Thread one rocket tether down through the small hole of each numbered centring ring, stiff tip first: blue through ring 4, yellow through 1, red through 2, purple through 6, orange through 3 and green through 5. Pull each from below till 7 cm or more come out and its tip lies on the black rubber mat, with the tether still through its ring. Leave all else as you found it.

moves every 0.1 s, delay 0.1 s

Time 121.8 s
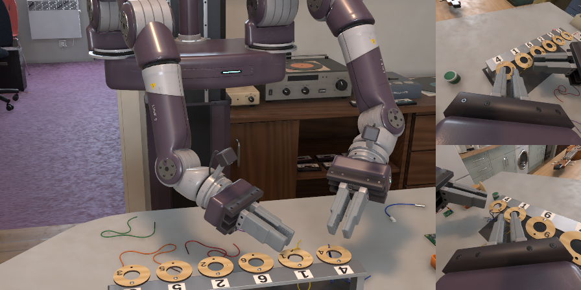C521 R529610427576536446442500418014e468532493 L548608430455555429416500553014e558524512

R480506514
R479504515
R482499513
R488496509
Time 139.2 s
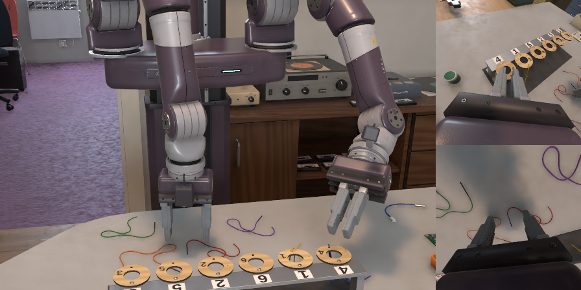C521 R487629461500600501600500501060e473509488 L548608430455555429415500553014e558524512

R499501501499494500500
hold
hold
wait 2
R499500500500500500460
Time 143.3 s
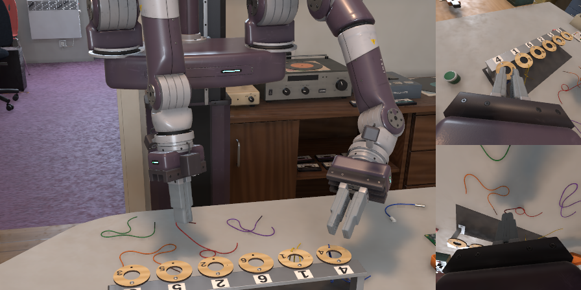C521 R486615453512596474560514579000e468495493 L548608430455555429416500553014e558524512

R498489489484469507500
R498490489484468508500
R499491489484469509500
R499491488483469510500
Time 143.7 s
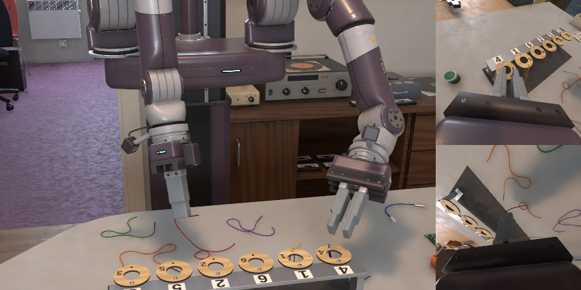C521 R486611448517590459516538591000e466494494 L548608430455555429415500553014e558524512

R500491488483470510500
R500492489482470510500
R500493488481471510500
R500493487480471510500
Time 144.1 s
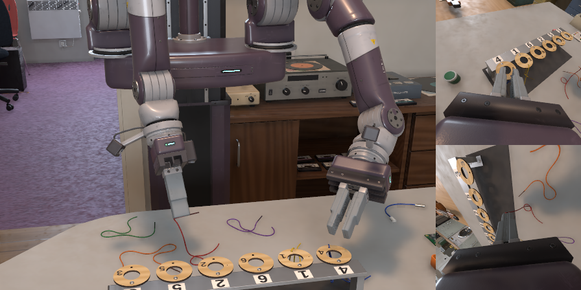C521 R486608443524582448476557579000e464495494 L548608430455555429415500553014e558524512

R501494487480472510500
R501494487479472509500e487512489
R501494487478473508500e486515488 L498499501
R502494486477474508500e485518488 L493498503501499501500
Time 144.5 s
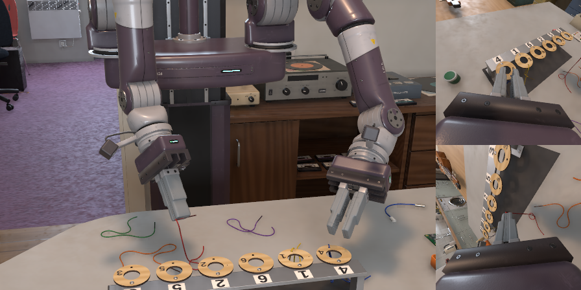C521 R486605437538568437437569536000e458500490 L548608430455555429415500553014e558523512

R503495486476474508500e485519489 L485497505503498501500
R503495487474476508500e485523487 L472494500502499501500
R503496488473477508500 L460495495501501501500
R504497487472479508500 L456495490500502500500
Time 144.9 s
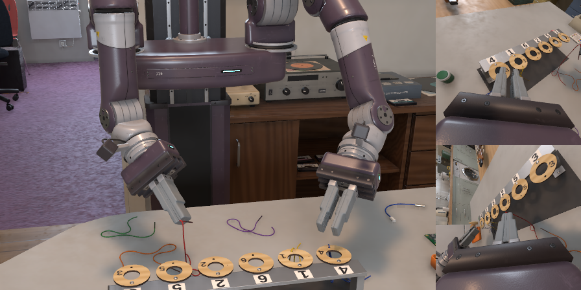C521 R488603431554550432424563485000e452509485 L540606430455556430415497552014e551521512

R506498487471481509500 L457496487499502499500
R507498488469484509500 L462498486498501499500
R508498489468486509500 L469501487498501500500
R508499491470488509500 L480504490498500500500
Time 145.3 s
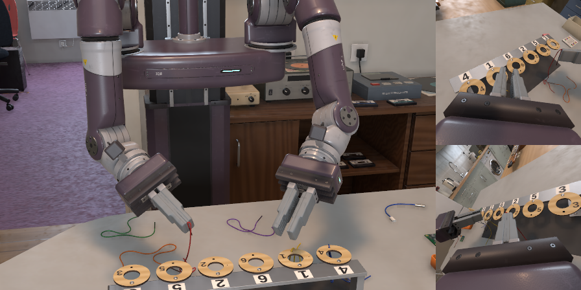C521 R490602425567529431426536443000e448521482 L523606424455555430416499554014e542523509

R509500492472491508500 L490505494
R515501492478493504500 L496503498
R520503493484495501500
R518503495490496499500
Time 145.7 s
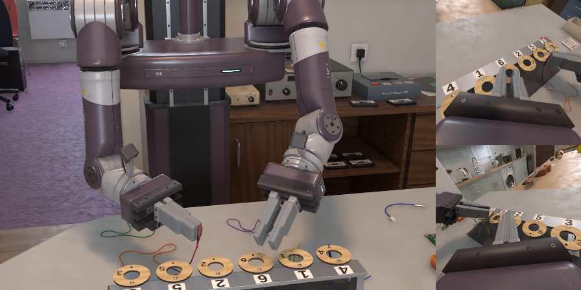C521 R494603421573512433432507427000e449530482 L518608421455555429416500554014e540525509

R512501498495498499500 L501499501
R506500501
hold
R500499501500500500500
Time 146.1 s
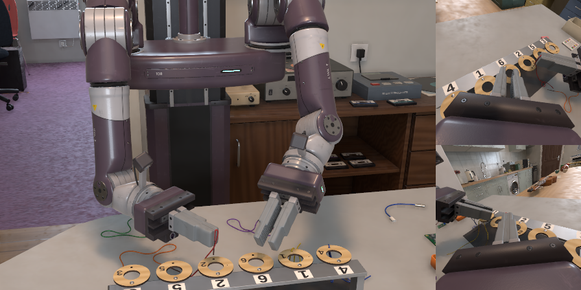C521 R500604420576505435435500424000e451537482 L518608421455555429416500554014e540525509

hold
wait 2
R500500501
R500501501
R500503501
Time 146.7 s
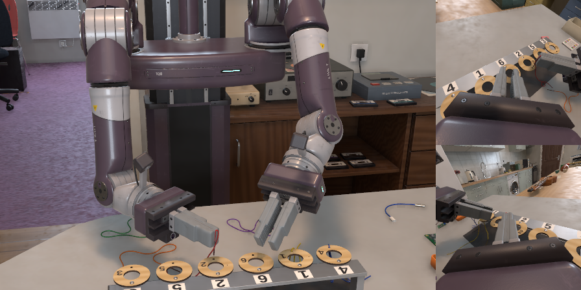C521 R500604420576505435435500424000e451537482 L518608421455555429416500554014e540525509

R500503501
R500503501
R500503501
R500503501
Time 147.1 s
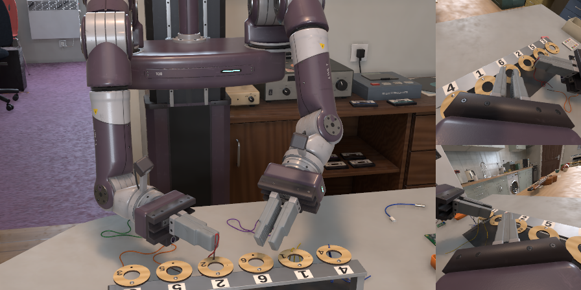C521 R500606420576505435435500424000e451538482 L518608421455555429416500554014e540525509

R499504501
R499504501
R499504501
R500504501
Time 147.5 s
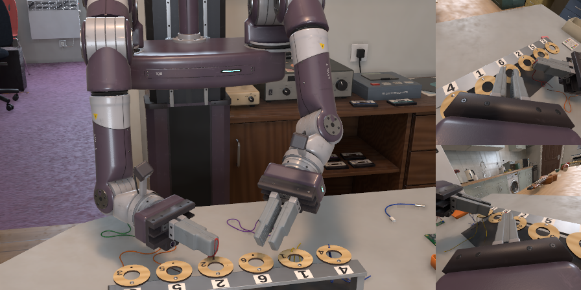C521 R500608420576505435435500424000e451541482 L518608421455555429416500554014e540525509

R500505502
R500503502
hold
hold
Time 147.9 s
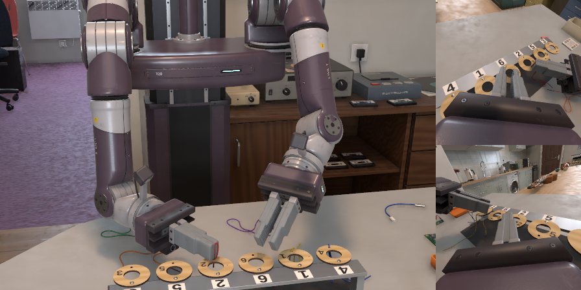C521 R500610420576505435435500424000e451543482 L518608421455555429416500554014e540525509

R500500501500500500514
hold
hold
hold
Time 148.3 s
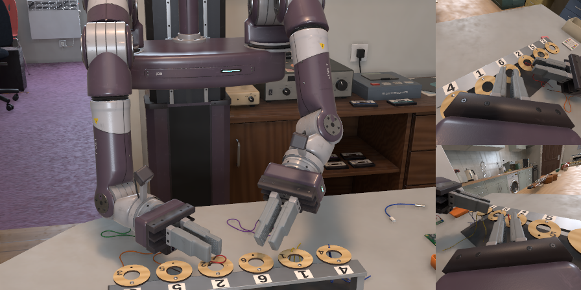C521 R500610420576505435435500424014e451543482 L518608421455554429416500554014e540525509

hold
hold
R498499502503500503500
R497500503507500509500
